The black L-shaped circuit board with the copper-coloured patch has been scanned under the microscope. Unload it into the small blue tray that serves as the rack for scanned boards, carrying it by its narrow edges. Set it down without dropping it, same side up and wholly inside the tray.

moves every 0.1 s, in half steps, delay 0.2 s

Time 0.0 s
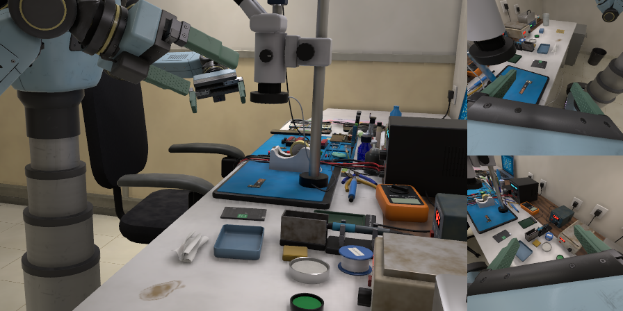C513 R494511417582539542556464425110e393538398 L493538556509540409402521499110e418516633

hold
L492504501506502490500
L479510500514506475500
L477524490527512457500
L485544474540518442496
L501556462548524433500
L517558459552528434500
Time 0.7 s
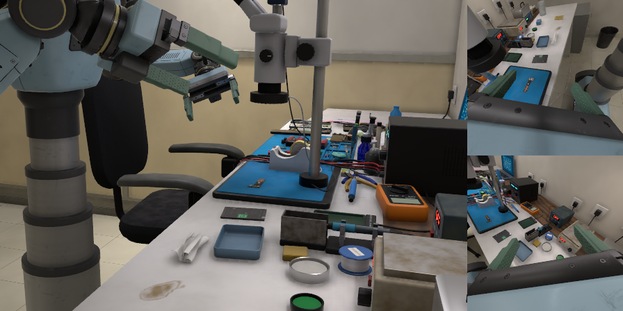C513 R494511417582539542556464425110e393538398 L489544553516553417413547514106e414515632

L527556463554532438500
L533554465555534442497e583518495
L539554467560538446500e591538478
L543552471562542450500e591550462
L545550475564544457500e590556448
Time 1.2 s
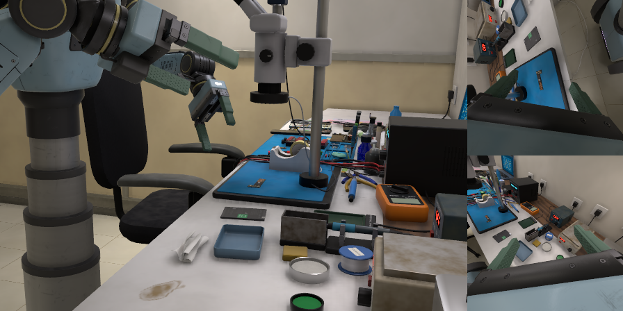C513 R494511417582539542556464425110e393538398 L496559542531577444460564566103e433519632

L547550477564546463500e585556436
L547544480563546470500
L546540484561544476497
L539530489548536484500
L529522494535526490500
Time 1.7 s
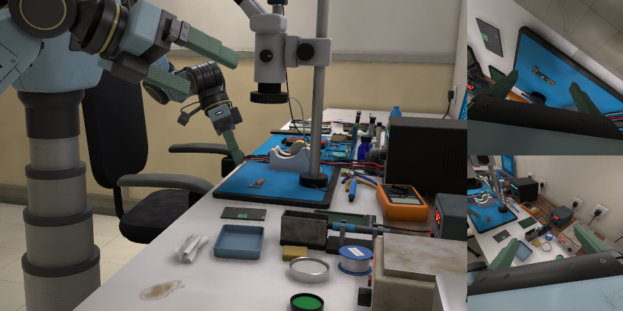C513 R494511416582539542556464425110e393538397 L509572537541589478512518598103e455533616

L518514497521516494500
L508506499510508498500
hold
hold
hold
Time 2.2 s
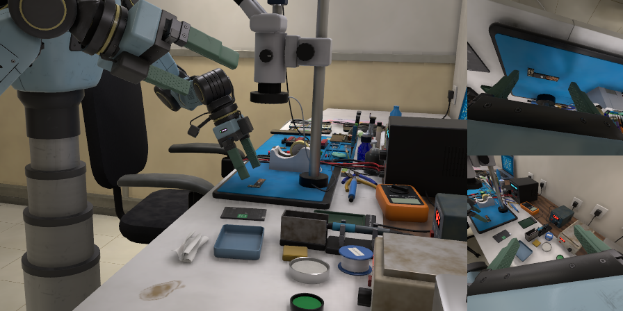C513 R494511416582539542556464425110e393538397 L513575536543590489527499596100e461534611

L510504495498500499496
L521508491498500499489
L526512488
L525514490499500502493
L517512493
L510512495
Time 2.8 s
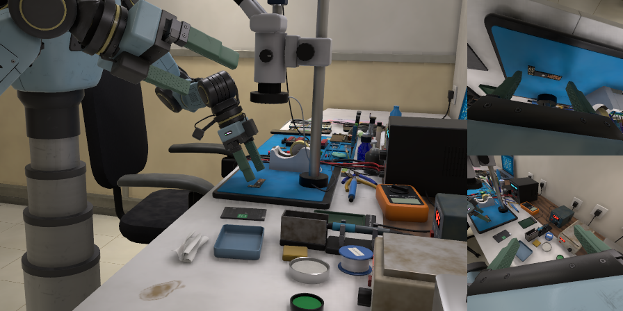C513 R494511417582539542556464425110e393538398 L517577534543589488526500596083e462536608

L504514498
L500512500
L499508502
hold
hold
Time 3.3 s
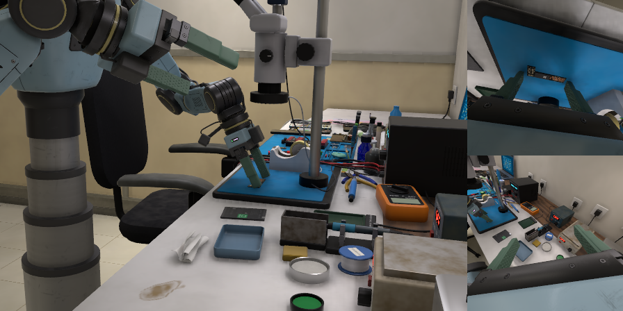C513 R494511416582539542556464425110e393538397 L519580533543589488527501596082e462536607

hold
hold
L500506500500500500500
L500508500503500500489
hold
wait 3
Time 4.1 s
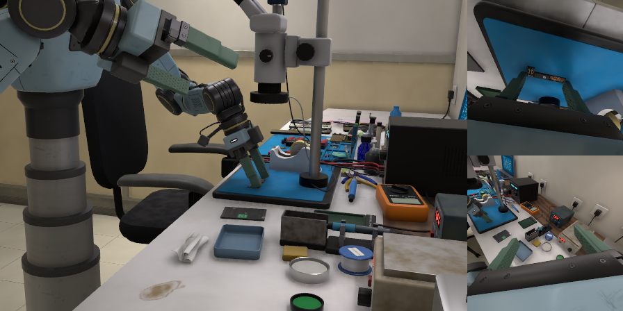C513 R494511416582539542556464425110e393538398 L519580533544589488527500596073e462537606

hold
L499494502500500500500
L495478496500498500500
L493462478498496499500
L485456456
L484464430500496500500
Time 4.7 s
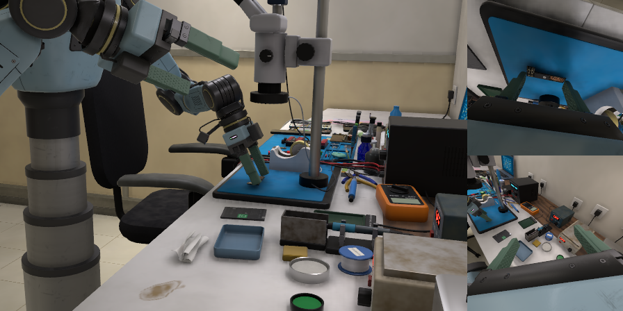C513 R494511417582539542556464425110e393538397 L518576531544589488526501597073e463537605

L486474412502494501500
L487480399502494501500
L487486399500496500500e527518399
L488492400500496500500
L488494400500496500500
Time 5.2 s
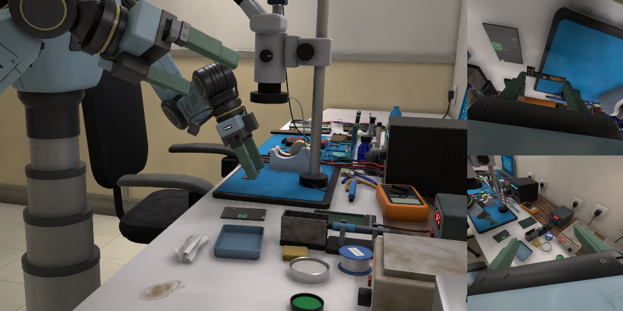C513 R494511416582539542556464425110e393538397 L515569508544589490522500598073e470544581

L488496397500496500500
L488500397500494500500
L488504397499494502500
L490506399497496500500e499484409
L490510399498496499500e496478410
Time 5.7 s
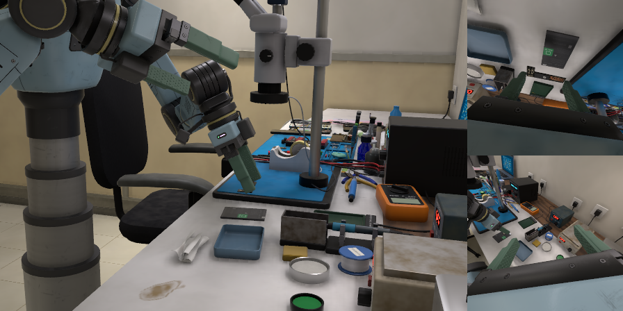C513 R494511416582539542556464425110e393538397 L512568480544590493516500599073e472544553

L490514401500496500500e492476411
L490522407499496502500
L493526420497496500500
L496526444
L496526462500498500500
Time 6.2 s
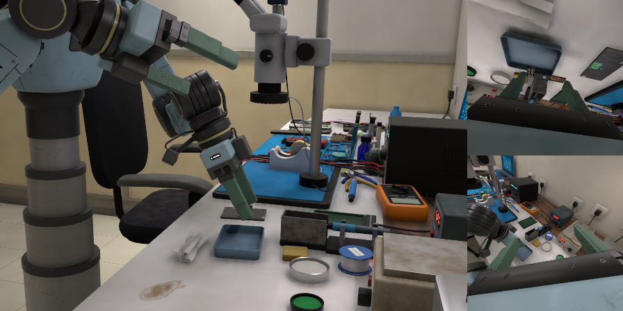C513 R494511416582539542556464425110e393538397 L510573455544590494512500599073e470538530

L499516483
hold
hold
hold
hold
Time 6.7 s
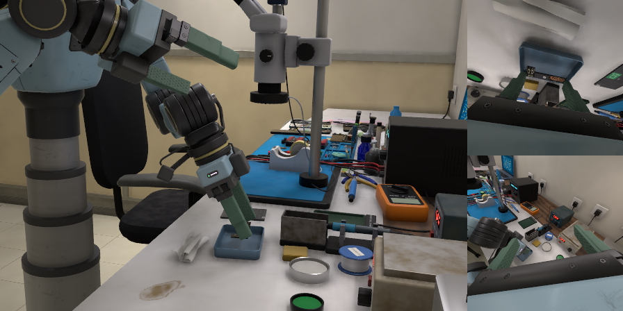C513 R494511417582539542556464425110e393538397 L509576450544589495511500599073e468536525

L500502500
L499504502
L499508502
L497510500
L499510502500502500500
L500510500
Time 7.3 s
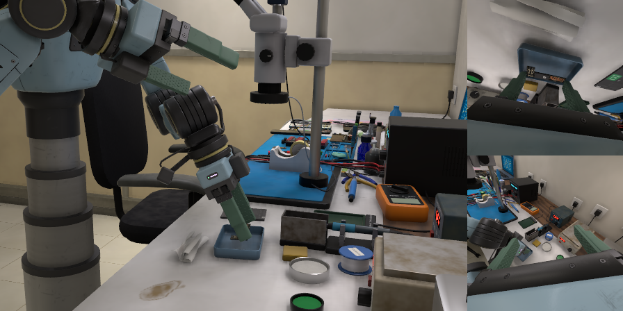C513 R494511416582539542556464425110e393538397 L509578450544589495511500599073e468536525

L500510500
L498510499
L498510499
L500510500
L500510500
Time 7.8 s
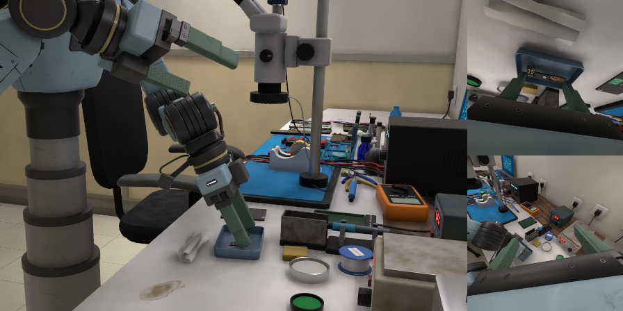C513 R494511417582539542556464425110e393538397 L509581450544589494512500599073e467537526

L500510500
L500508500
L500508500
L500510500
L500500500
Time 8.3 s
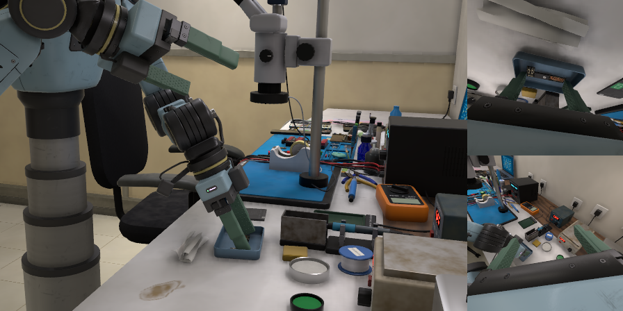C513 R494511417582539542556464425110e393538397 L509583450544589494512500599073e467537526

hold
hold
hold
hold
hold
L500500500500500500503
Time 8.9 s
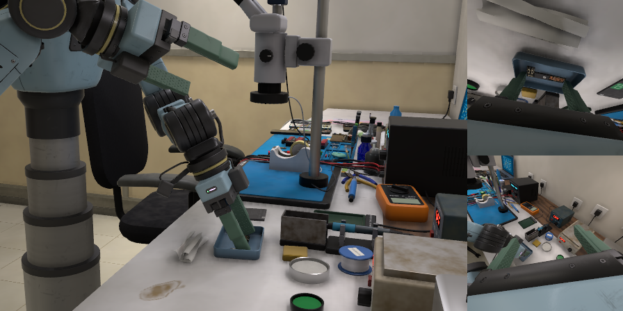C513 R494511416582539542556464425110e393538397 L509583450544589494512500599073e467537526

hold
L500498500
L500486500
L500468500
L496448502
L487436502
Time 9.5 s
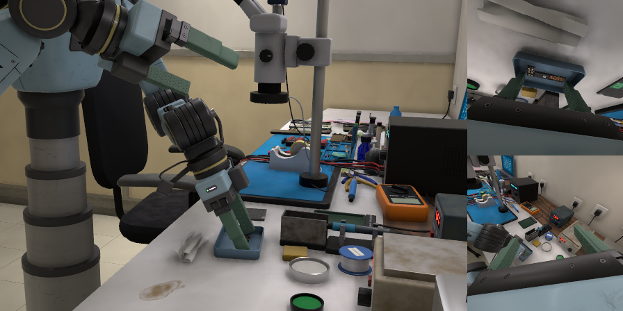C513 R494511416582539542556464425110e393538397 L509581450544589494512500599076e467537526

L476438503e508494499
L465444504500500500534e517490502
L465458504e513492503
L470474504
L482488503
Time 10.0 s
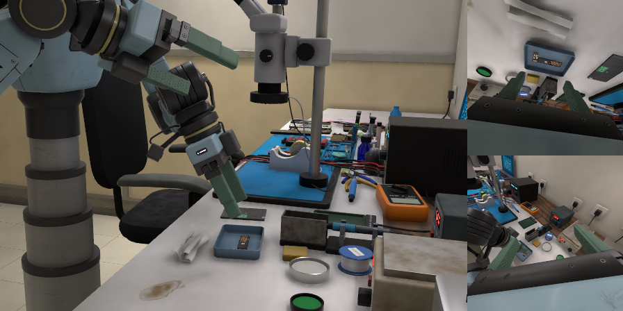C513 R494511416582539542556464425110e393538397 L503565451544589494513500599090e470535526

hold
hold
hold
hold
hold
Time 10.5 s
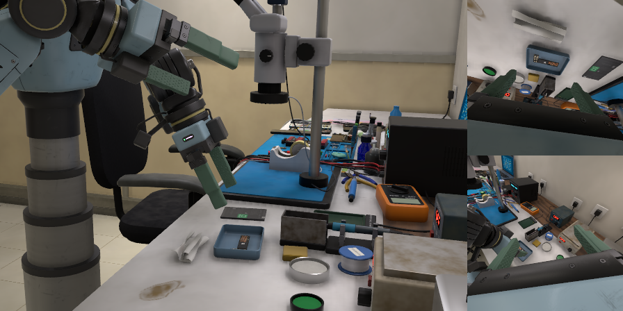C513 R494511417582539542556464425110e393538398 L500563451544589494512500599110e469535526

hold
hold
hold
hold
hold
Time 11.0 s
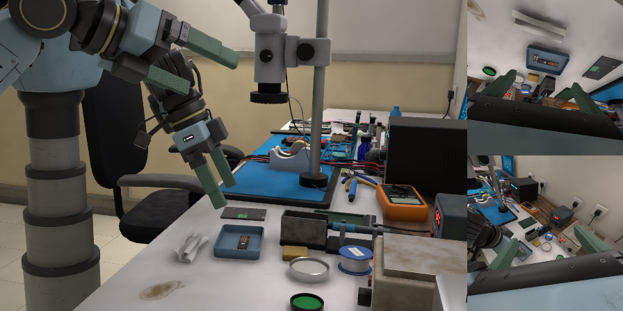C513 R494511417582539542556464425110e393538398 L500563451544589494512500599110e469535526

done
